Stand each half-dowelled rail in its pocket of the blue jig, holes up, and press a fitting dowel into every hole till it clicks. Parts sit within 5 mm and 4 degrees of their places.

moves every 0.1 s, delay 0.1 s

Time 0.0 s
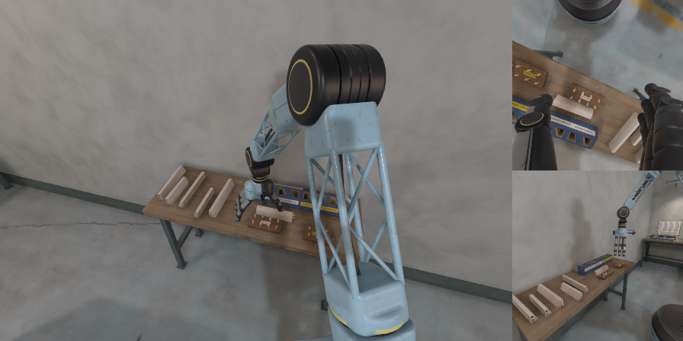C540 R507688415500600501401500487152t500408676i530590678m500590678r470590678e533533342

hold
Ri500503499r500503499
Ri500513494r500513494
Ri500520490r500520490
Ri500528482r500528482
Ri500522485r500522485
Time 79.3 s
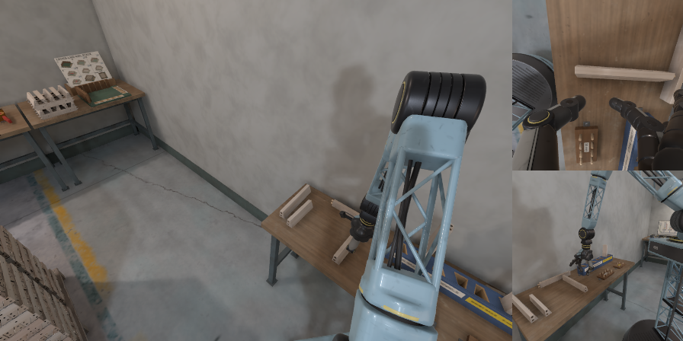C540 R609721398505599510563489577041t500467676i530624657m500531678r470625657e583546351

R442511542499459495500
R442510543499459495500
R442510542499459494500
R442509543499460494500
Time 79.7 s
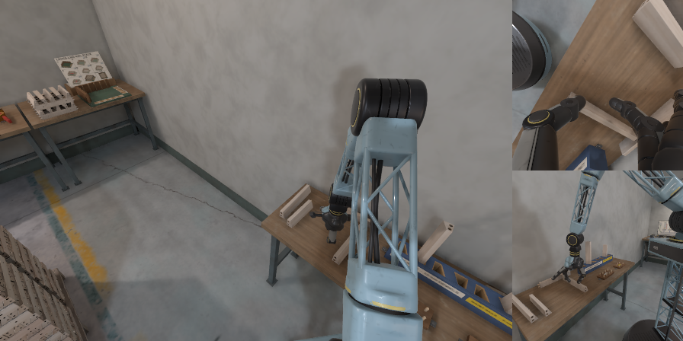C540 R582726417507599512501488599041t500467676i530624657m500531678r470625657e563553363

R441510542499460494500
R443509542499461494500
R446509540499463494500
R453507534499468495500
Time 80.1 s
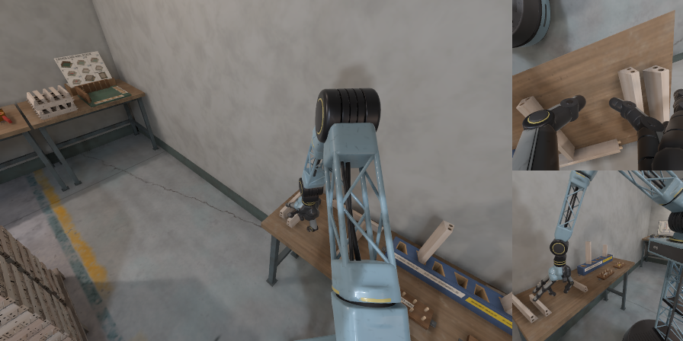C540 R561730432508599513453492588041t500467676i530624657m500531678r470625657e552559368

R465506525500477496500
R479505518500485498500
R491508511500493499500
R500510508
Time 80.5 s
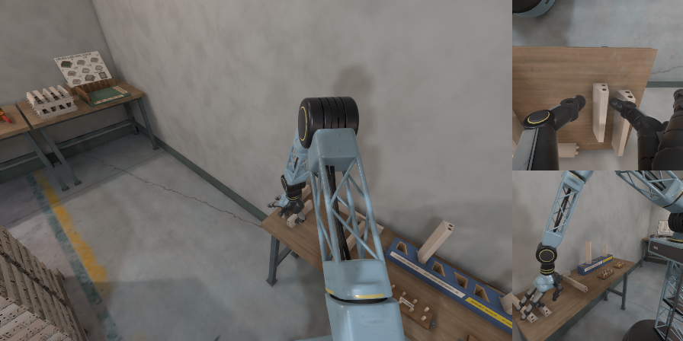C540 R548733443509599514428497569041t500467676i530624657m500531678r470625657e544567373

R502509505501500500500
R501505503
R501502500
hold
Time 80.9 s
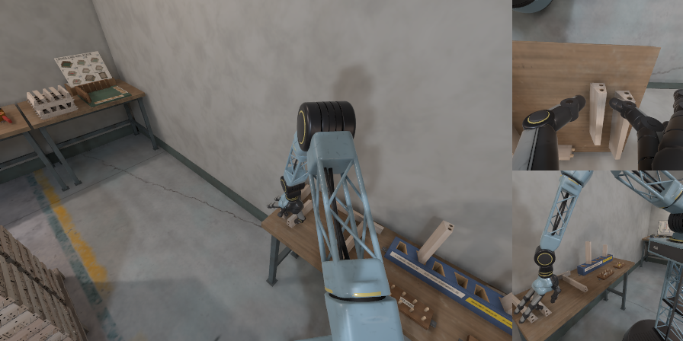C540 R549736444509598515428496569041t500467676i530624657m500531678r470624657e544569374

hold
hold
R499504499503500497500
R498507498506500494500
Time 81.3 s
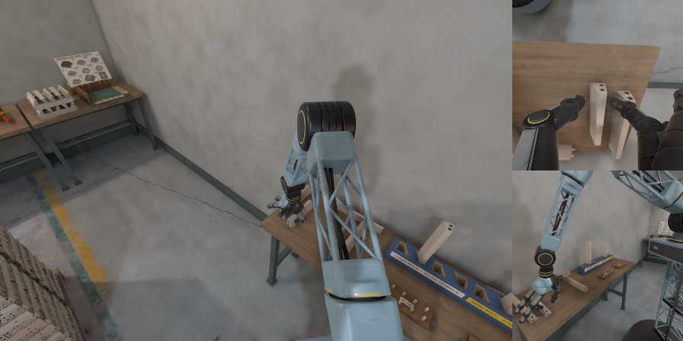C540 R549736444510598516428496569041t500467676i530624657m500531678r470624657e541569374

R496510497508500492500
R498510498509501491500
R501514500507501493500
R502518503504500496500t500501500m500499500
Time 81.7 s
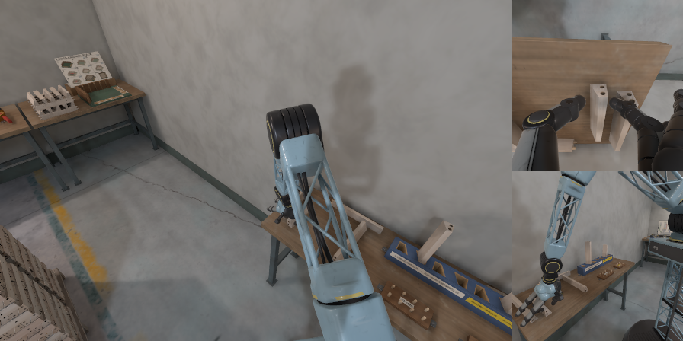C540 R548740444520594526428496569041t500467676i530624657m500531678r470624657e521574373

R505519506t500504500m500496500
R505517505501500499500t500505500m500495500
R502513504t500505500m500499500
R502511502t500505500m500501500
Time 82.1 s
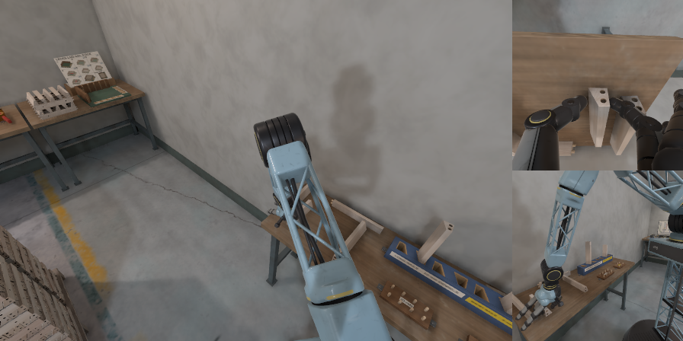C540 R550747445521594527428496569034t500470676i530624657m500528678r470624657e518579375

R502507502t500505500
Rt500505500
Rt500504500m500501500
Rt500505500
